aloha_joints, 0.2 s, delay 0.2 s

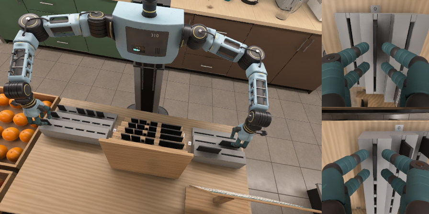R joints 93 79 -108 92 90 -75 -164, 443 -463 947, 0 0 -100, -100 6 0, 19, tips 19 -18 131, 19 17 131, -19 17 131, -19 -17 131. L joints 61 80 -72 85 -94 79 1, 443 503 943, 0 0 -100, 100 -7 0, 18, tips 19 17 131, 19 -17 131, -19 -17 131, -19 18 131. Torso joints 765. Base. Camera 858 76 1754, -58 3 -82, -8 99 9
[1.057, 1.390, -1.248, 1.488, -1.649, 1.376, 0.023, 0.16, 0.019, 0.017, 0.131, 0.019, -0.017, 0.131, -0.019, -0.017, 0.131, -0.019, 0.018, 0.131, 1.619, 1.381, -1.886, 1.600, 1.577, -1.300, -2.865, 0.17, 0.019, -0.018, 0.131, 0.019, 0.017, 0.131, -0.019, 0.017, 0.131, -0.019, -0.017, 0.131, 0.765, 0.000, 0.000, 0.000]

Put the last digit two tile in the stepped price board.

[1.057, 1.391, -1.248, 1.489, -1.649, 1.376, 0.024, 0.17, 0.019, 0.018, 0.131, 0.019, -0.017, 0.131, -0.019, -0.017, 0.131, -0.019, 0.019, 0.131, 1.613, 1.371, -1.888, 1.594, 1.569, -1.295, -2.850, 0.02, 0.019, -0.009, 0.131, 0.019, 0.009, 0.131, -0.019, 0.007, 0.131, -0.019, -0.009, 0.131, 0.765, 0.000, 0.000, 0.000]
